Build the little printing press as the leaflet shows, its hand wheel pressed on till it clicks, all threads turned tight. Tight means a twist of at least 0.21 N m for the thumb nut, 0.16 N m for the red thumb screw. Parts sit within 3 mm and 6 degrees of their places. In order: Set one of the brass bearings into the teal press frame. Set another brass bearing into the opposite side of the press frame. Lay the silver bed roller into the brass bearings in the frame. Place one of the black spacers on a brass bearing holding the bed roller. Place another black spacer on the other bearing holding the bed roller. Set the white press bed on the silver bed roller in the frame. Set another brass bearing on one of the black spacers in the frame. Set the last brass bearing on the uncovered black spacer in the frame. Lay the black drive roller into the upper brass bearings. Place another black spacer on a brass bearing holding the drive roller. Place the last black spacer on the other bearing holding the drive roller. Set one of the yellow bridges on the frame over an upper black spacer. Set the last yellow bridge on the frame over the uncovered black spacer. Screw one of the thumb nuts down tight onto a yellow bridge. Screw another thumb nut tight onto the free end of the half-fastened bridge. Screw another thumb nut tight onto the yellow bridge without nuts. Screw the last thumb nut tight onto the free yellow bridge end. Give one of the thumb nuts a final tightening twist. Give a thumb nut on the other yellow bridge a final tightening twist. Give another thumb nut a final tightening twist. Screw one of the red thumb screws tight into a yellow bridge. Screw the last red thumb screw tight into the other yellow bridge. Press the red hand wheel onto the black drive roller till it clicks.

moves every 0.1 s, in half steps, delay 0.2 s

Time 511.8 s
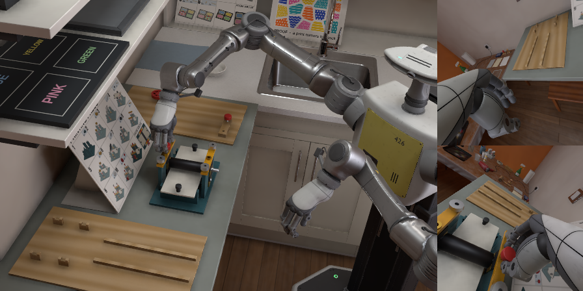C537 R480775606501600501459501409022t516532633i525571635m506570634r489543567e552707687 L575766512500600501585500553030t515472634i525426635m507427635r489426631e645730451

R505496496499584502500t501520494r500501497e501496498
R505498496499592502500t501519494i499489497m500493497r500501497
R503498495501602503500t501518494i499490497m500494497
R502498497501610503500t501517495m500494498r500501498
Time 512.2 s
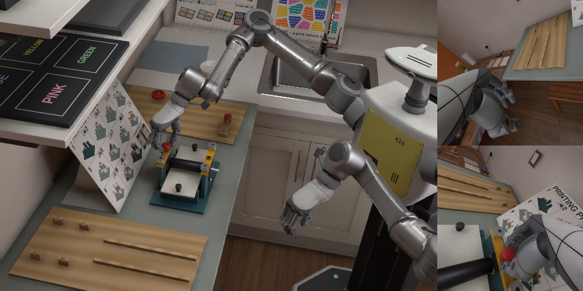C537 R481775606501600501414502449022t516532634i526571635m507569634r489544563e554706690 L575767512500600500585500553030t515472634i525426635m507427635r489426631e645730451

R502498497501612503500t501517495i498491498m499495498e451490420
R500496496502612501500t501517495r500501499
R500496496503612502500t501517495r499502499
R499498497503612502500t501517495e456484385
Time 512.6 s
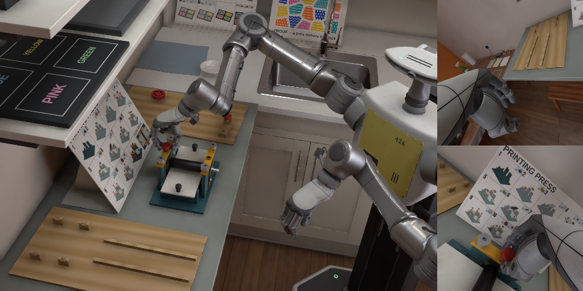C537 R481775606501600499404501526022t515531634i526570635m506569634r489545561e548705680 L575766512499600500585500553030t515472634i525426635m507427635r489426631e645730451

R499498497503612502500t500516495i499492498m500496499
R499496497503612499500t500516495e468498390
R498498499503612499500t500516495i499493498e475496390
R500498500503590499500t500516496e486486402
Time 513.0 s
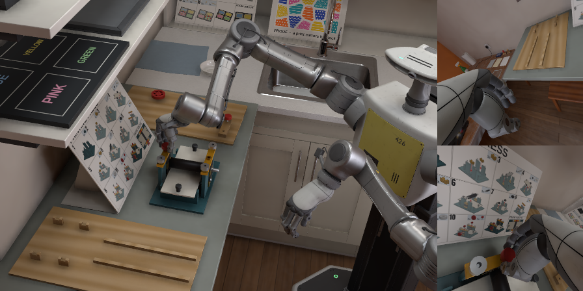C537 R481775606500600499453501589022t515531634i526570635m506569634r488547560e540702660 L575766512499600500585500553030t515472634i525426635m507427635r489426631e645730451

R500496500504558500500t500514496m501497499e497486430
R500496500502520501500t500506498i500497499m500498499
R500496500502488501500t500499500i500499500m500499500
R501496503500480500500i500499500m499500500e502494501
